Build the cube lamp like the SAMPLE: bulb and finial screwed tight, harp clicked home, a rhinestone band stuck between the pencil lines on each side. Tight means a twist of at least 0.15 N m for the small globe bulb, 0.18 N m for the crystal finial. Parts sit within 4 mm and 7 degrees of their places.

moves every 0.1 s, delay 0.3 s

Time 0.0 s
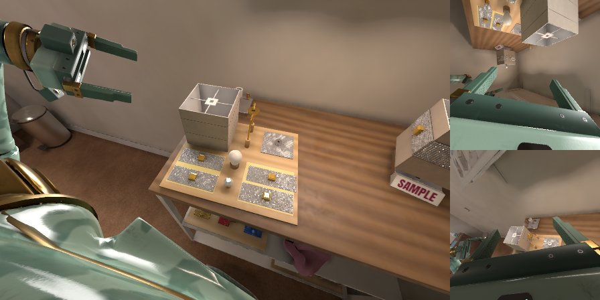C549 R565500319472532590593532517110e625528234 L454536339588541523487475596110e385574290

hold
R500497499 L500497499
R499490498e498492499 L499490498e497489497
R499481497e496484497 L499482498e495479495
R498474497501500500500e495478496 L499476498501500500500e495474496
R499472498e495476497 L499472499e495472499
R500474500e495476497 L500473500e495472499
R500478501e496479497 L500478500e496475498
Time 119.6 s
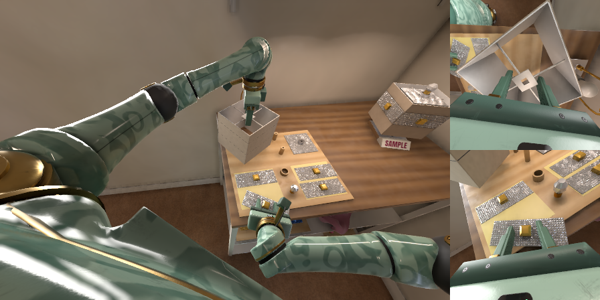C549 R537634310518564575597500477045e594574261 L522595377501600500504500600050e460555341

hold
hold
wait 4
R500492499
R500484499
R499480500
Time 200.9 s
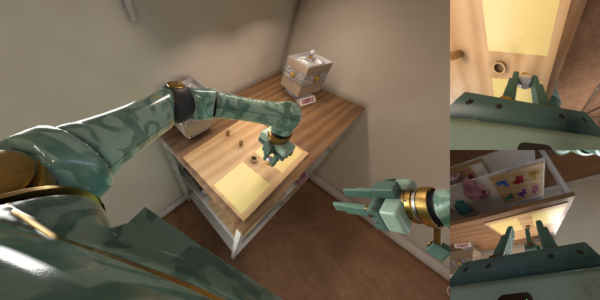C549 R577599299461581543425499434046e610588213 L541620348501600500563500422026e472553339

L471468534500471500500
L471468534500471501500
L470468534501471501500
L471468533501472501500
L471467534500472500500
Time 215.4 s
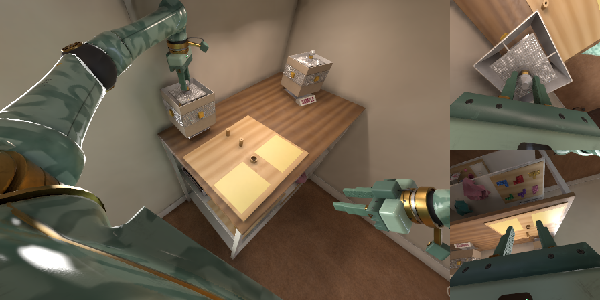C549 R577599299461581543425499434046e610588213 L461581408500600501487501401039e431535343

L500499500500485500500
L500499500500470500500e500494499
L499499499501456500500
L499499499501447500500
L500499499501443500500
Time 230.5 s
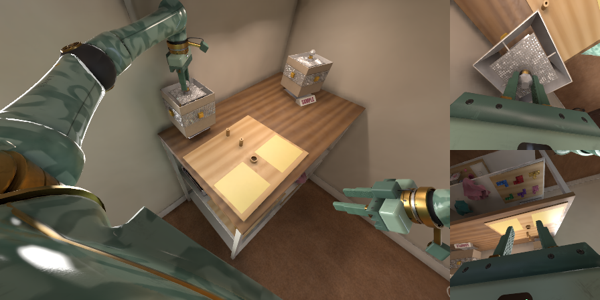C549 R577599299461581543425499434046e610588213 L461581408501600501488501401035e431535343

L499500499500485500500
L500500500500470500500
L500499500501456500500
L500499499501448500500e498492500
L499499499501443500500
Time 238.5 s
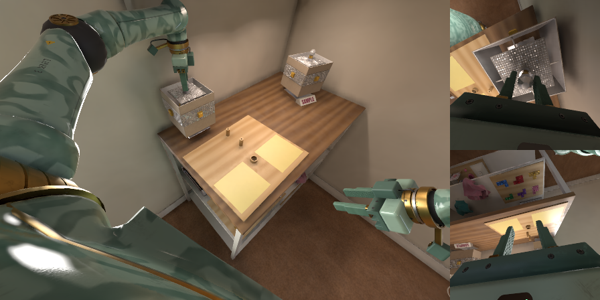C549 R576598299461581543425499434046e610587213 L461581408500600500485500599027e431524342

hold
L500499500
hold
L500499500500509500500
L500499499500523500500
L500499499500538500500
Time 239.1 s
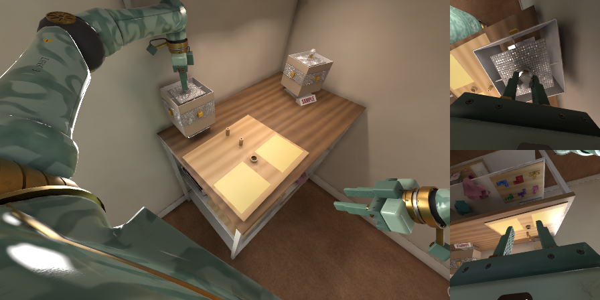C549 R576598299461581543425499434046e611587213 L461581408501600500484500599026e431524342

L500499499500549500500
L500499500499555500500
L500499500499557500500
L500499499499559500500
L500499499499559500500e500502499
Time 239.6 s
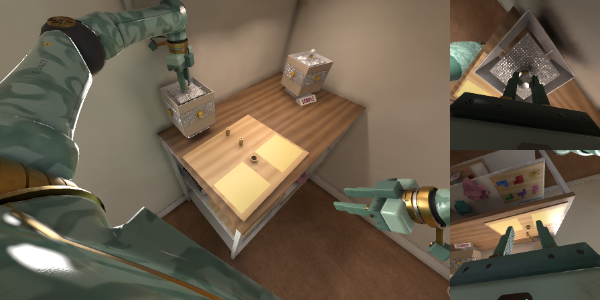C549 R576598299461581543425499434046e611587213 L461581408500600501535499594026e430526342

L500499499499558500500
L500499499499558500500
L500499499499559500500
L500499499499559501500
L500499499499558501500
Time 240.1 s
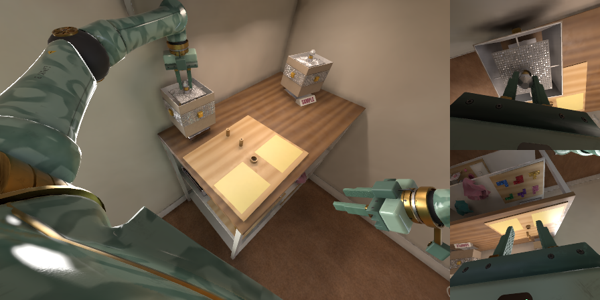C549 R577599300461581543425500434046e610588213 L461582408501600501599499514026e430530343

L500499499499558500500
L500499499499557500500
L500500499499554500500
L500499499499546501500
L500499499499534501500
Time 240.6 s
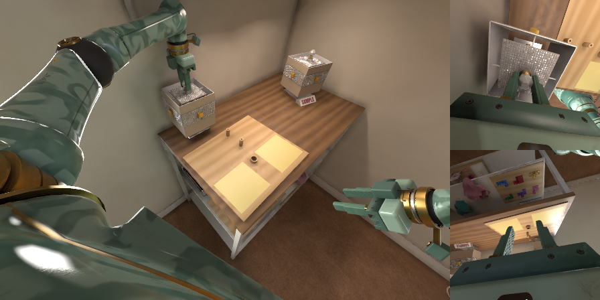C549 R577599299461581543425499434046e610588213 L461582408501600501558500419026e430533343

L500500499500520500500e499498501
L499500499500508500500
L500499499500502500500
hold
hold
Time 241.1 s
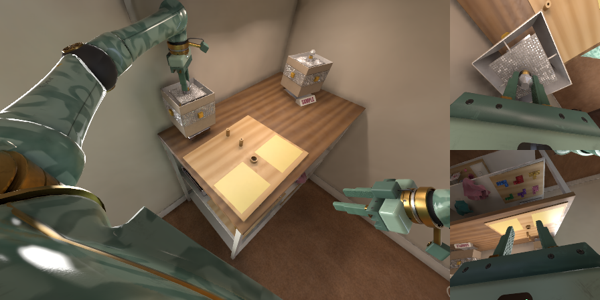C549 R577599299461581543425499434046e610588213 L461582408501600501489501401026e430535343

hold
L500499500500500500513
hold
hold
L499500499
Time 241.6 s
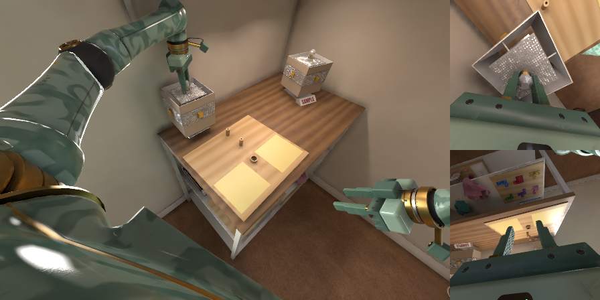C549 R577599299461581543425499434046e610588213 L461581408501600501488501401026e430534343

L499500499500497500500
L499500499500485500500
L500499500500471500500
L500499500500457500500
L500499500501448500500
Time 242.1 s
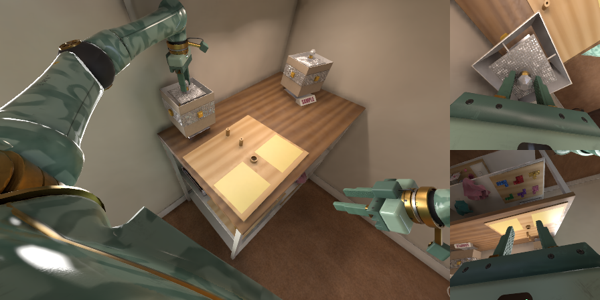C549 R577599299461581543425499434046e610588213 L461581408501600501492501400039e430534343

L500499499501444500500
L500499499501443500500
L500499499500443500500
L500500500501442499500
L500500500501442500500e500493499
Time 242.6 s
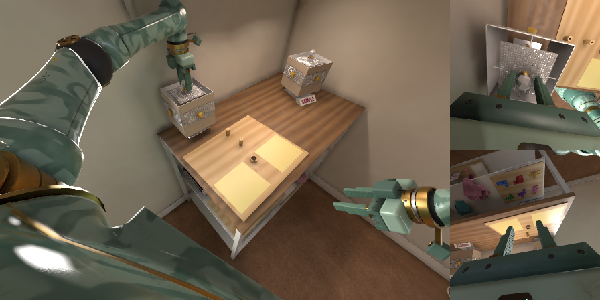C549 R577599299461581543425499434046e610588213 L461581408500600501571500429039e430533343

L499499499501443500500
L500499499501445500500
L499499499500450500500
L499499500500462500500
L500499500501473499461
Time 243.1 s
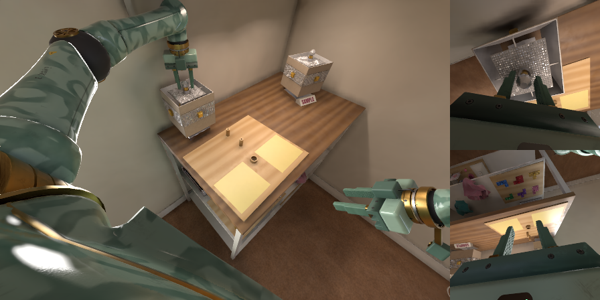C549 R577599299461581543425499434046e610588213 L461582408500600501596500528039e430530343

L500500499501486500500
L500500499500496500500
hold
hold
hold
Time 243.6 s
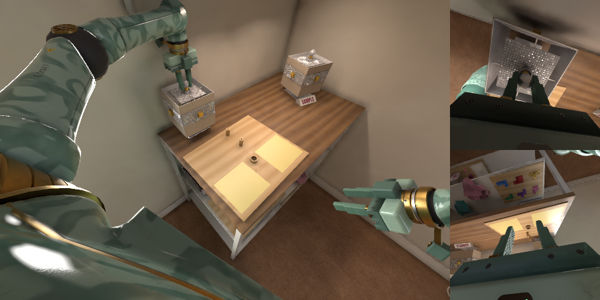C549 R577599299461581543425499434046e610588213 L461581408501600501569499572026e430528343

L500500500500515500500
L500500500499532500500
L500500500499545500500e501502500
L500500499499552500500
L500500499499551500500
L500500499499546500500
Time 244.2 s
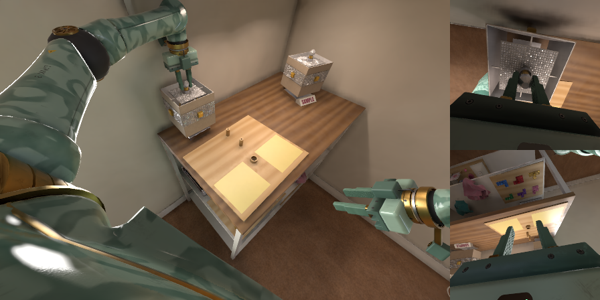C549 R577599299461581543425499434046e610588213 L461581408501600501584499555026e430529343

L500500499499539500500
L500500499499532500500
L500500499500530500500
L500500499500529500500
L500500500499526500500
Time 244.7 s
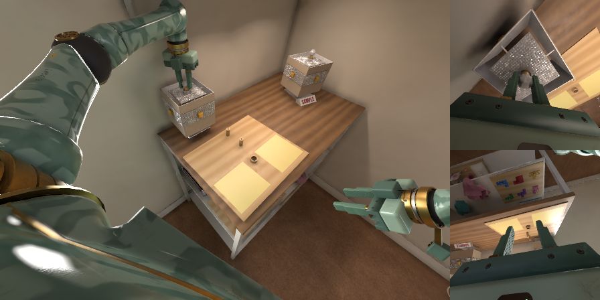C549 R577599299461581543425499434046e610588213 L461581408501600501596500472026e430531343

L500500500499521500500
L500500499500513500500
L500500499
hold
hold
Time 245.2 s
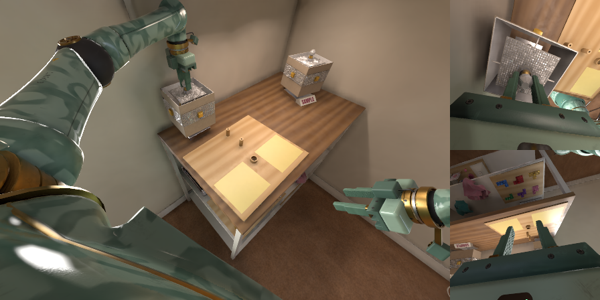C549 R577599299461581543425499434046e610588213 L461581408501600501571500430026e430533343

hold
L500502500
hold
L500503499
L500505500
L500506500
hold
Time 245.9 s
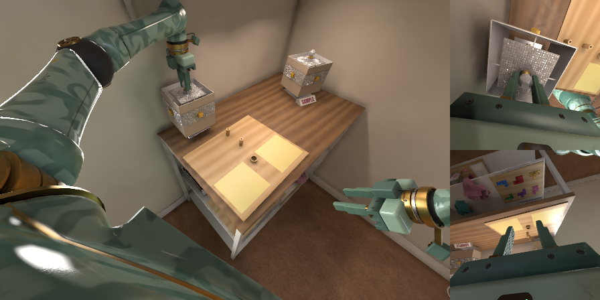C549 R577599299461581543425500434046e610588213 L461581408501600501568500427026e430533343

L502507500
hold
hold
L502508500
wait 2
L501508500
L500507500
L500506500
L500505500
L500503500
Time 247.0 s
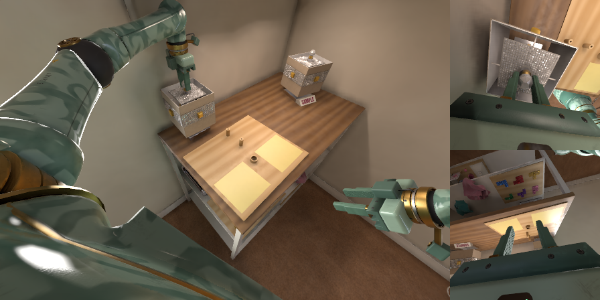C549 R577599300461581543425500434046e610588213 L461582408501600501568500427026e430533343

L501502500
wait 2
L500500500
L500499500
L500498499
L500497499
L500496500
hold
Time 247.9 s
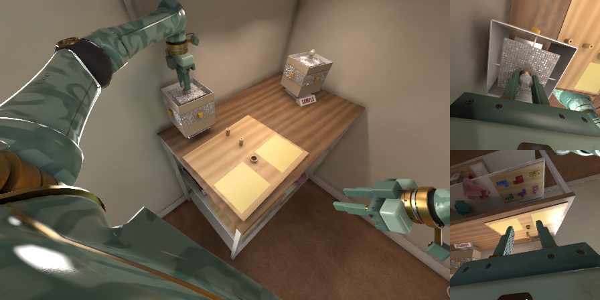C549 R577599299461581543425499434046e610588213 L460582408501600501568500427026e429533343

hold
hold
hold
hold
L500497499
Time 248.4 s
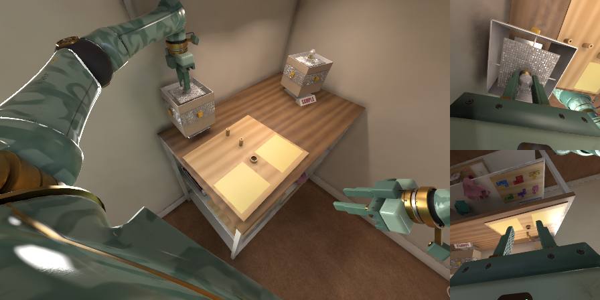C549 R577599299461581543425499434046e610588213 L460581408501600501568500427026e430533342

hold
L499496499
L499496499
L500495499
hold
L500496499
L500496499
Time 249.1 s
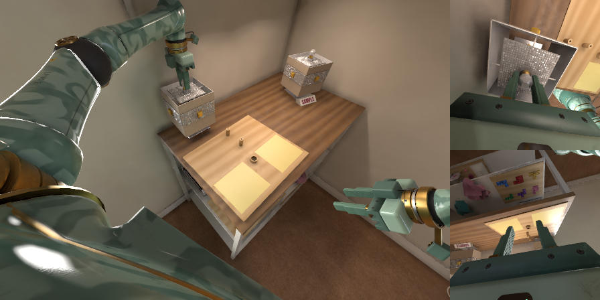C549 R577599299461581543425499434046e610588213 L460581408501600501568500427026e429533342

hold
L500496499
L500495499
hold
hold
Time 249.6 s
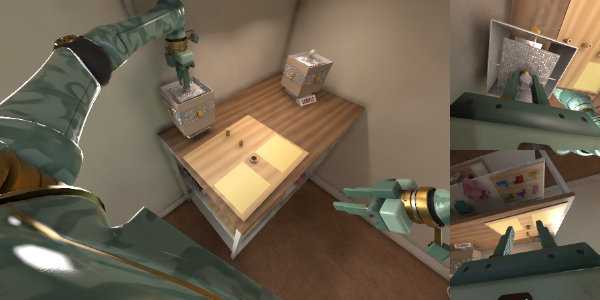C549 R577599299461581543425499434046e610588213 L460580408501600501568500427026e430532342

hold
hold
hold
L500497499
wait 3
L500500499e500497500
L500502499
L499503499
L500503499
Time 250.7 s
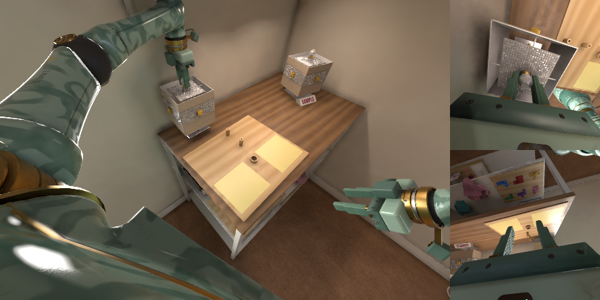C549 R577599299461581543425499434046e610588213 L460579408501600501568500427026e430532342

L500503499
L500503499
L500503499
L500504499
L500505499
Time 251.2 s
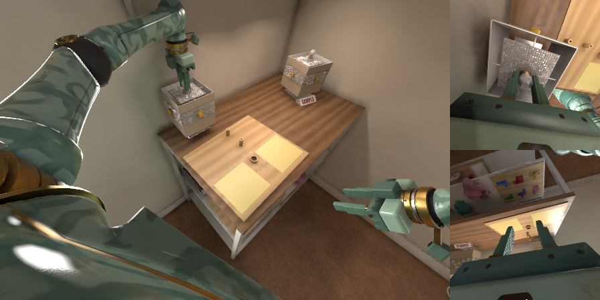C549 R577599299461581543425499434046e610588213 L461582408501600501568500427026e429532342

L500505499
hold
hold
hold
L500506500
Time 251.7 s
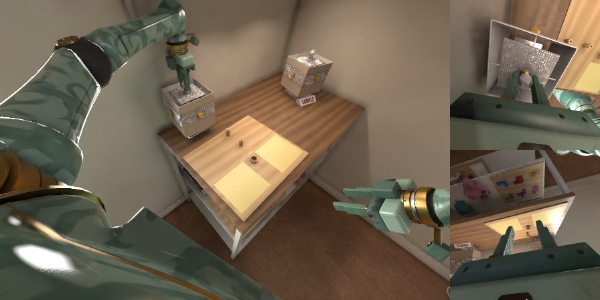C549 R577599300461581543425500434046e610588213 L460582408501600501568500427026e429533343

L499505500
hold
L499504500
hold
L500503500
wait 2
L499501500
L499500500
L499498500
L499497500
hold
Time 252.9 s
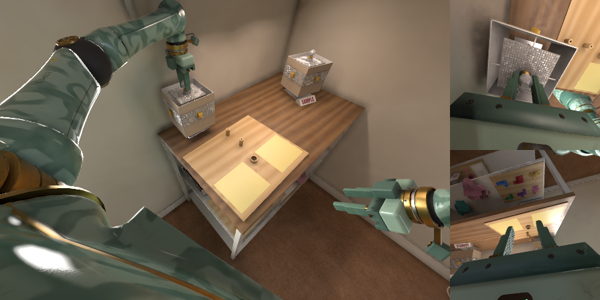C549 R577599299461581543425499434046e610588213 L460582408501600501568500427026e429533343

hold
hold
L500496500
L500496499
hold
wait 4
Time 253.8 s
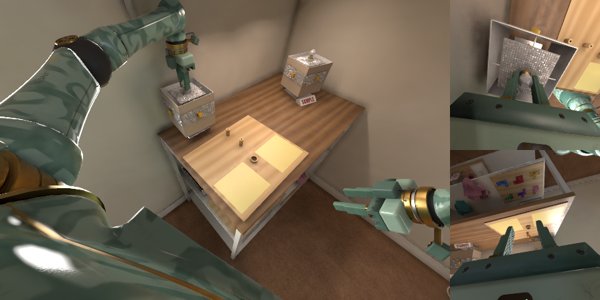C549 R577599299461581543425499434046e610588213 L460581408501600501568500427026e429532342

L500495499
L500494499
L500493499
L500493499
L500494499
L500495499
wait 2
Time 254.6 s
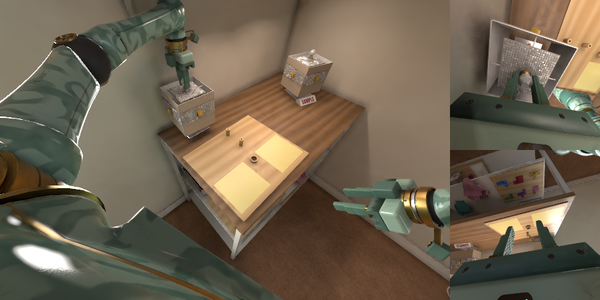C549 R577599299461581543425499434046e610588213 L460579408501600501568500427026e429532342

L500499499
L500501499
L500502499
L500503499
L500503499
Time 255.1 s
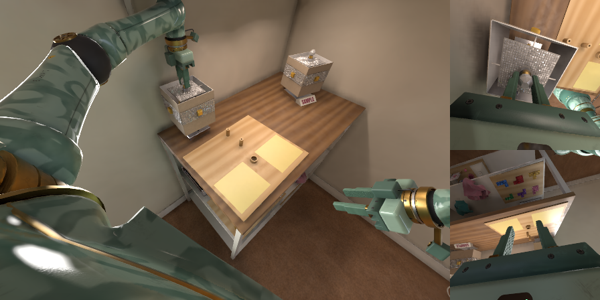C549 R577599299461581543425499434046e610588213 L460579408501600501568500427026e430531342

L500502499
L499502500
L499502500
L500504499
L500506500
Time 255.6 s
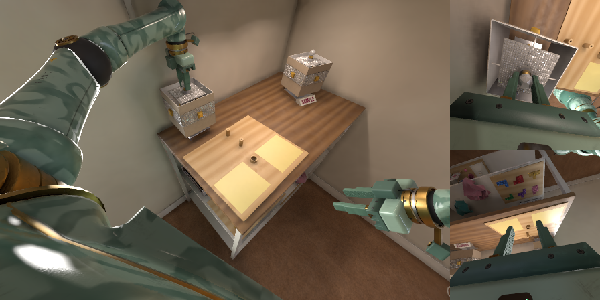C549 R577599299461581543425499434046e610588213 L461582408501600501568500427026e429533342

L499507500
L500508500
hold
hold
hold
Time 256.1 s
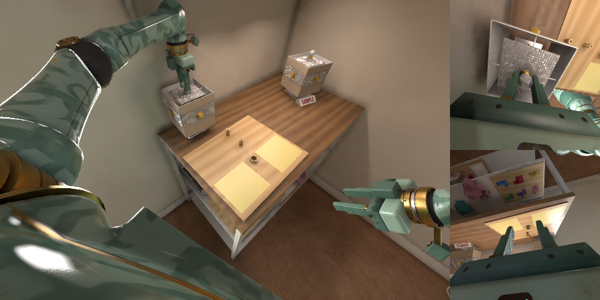C549 R577599300461581543425500434046e610588213 L460582408501600501568500427026e430533343

L499507500
L500505499
L500503499
L500501499
hold
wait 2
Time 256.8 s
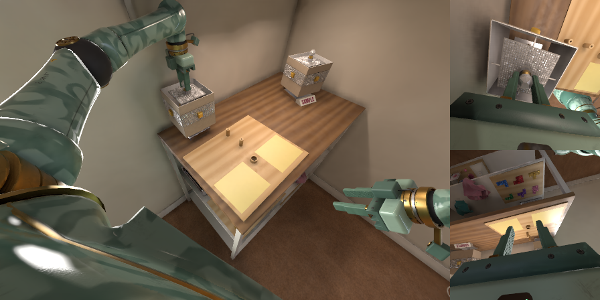C549 R577599299461581543425499434046e610588213 L460582408501600501568500427026e429533343

L500500499
L500499499
L500498499
hold
hold
hold
L500497499
hold
hold
L500499499500500500524
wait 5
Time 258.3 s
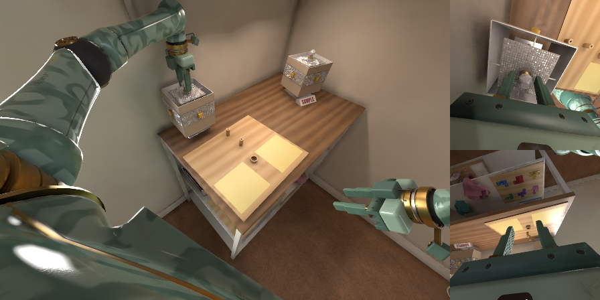C549 R577599299461581543425500434046e610588213 L461582408501600501568500427050e429533342

hold
L499487500
L499476498
L495472491501500500500
L489476482503500500500
L483486470507500500500
L480495459509500500500
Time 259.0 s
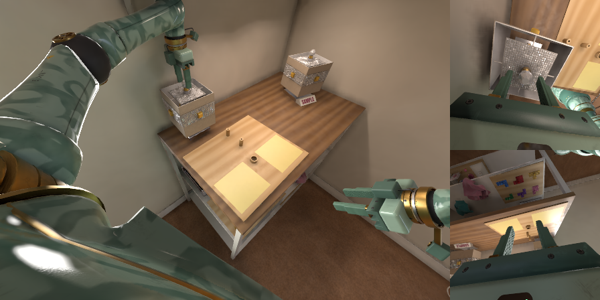C549 R577599299461581543425499434046e610588213 L460577408501600501568500427050e429531342

L488500452514500499500
L502500450519500498500
L511500451520501498500
L512500456519501498500
L509500466515500498500
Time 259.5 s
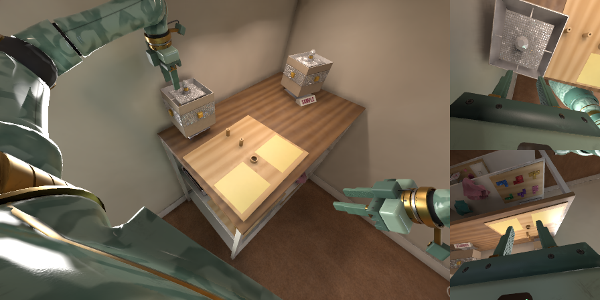C549 R577599299461581543425499434046e610588213 L454570391501599517568512428050e404530331

L505500476509500498500
L502501485505501499500
hold
L500500499500500500500
L501499500
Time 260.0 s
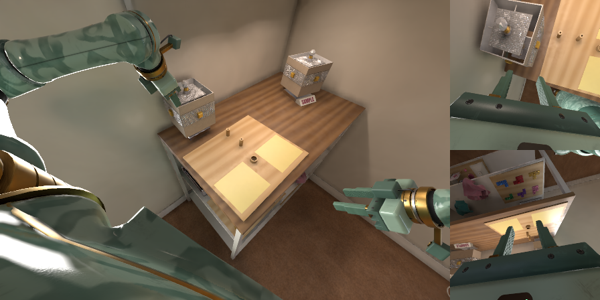C549 R577599299461581543425499434046e610588213 L458571371503589546569532435050e391532319

hold
hold
hold
hold
hold
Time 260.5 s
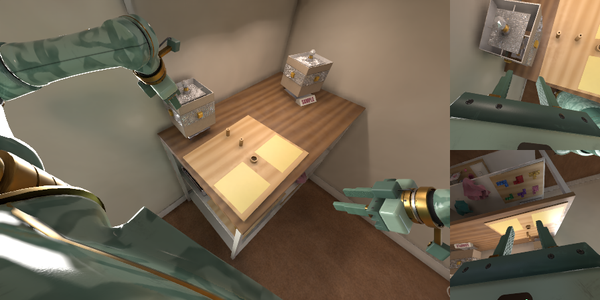C549 R577599299461581543425499434046e610588213 L458571369503588548568533435050e390532318

hold
hold
hold
hold
hold
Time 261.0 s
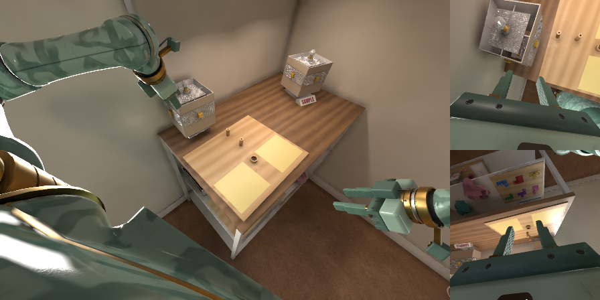C549 R577599299461581543425499434046e610588213 L458571369503588547568533435050e390532319

hold
hold
hold
hold
hold
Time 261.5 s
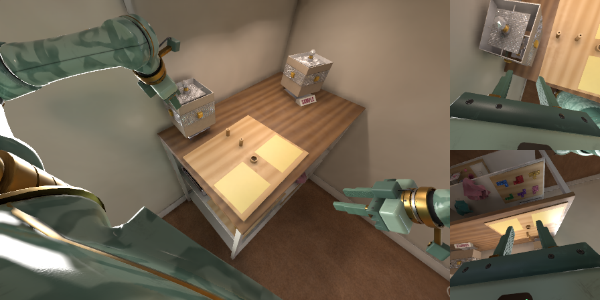C549 R577599299461581543425499434046e610588213 L458571369503588547568533435050e390532319

done
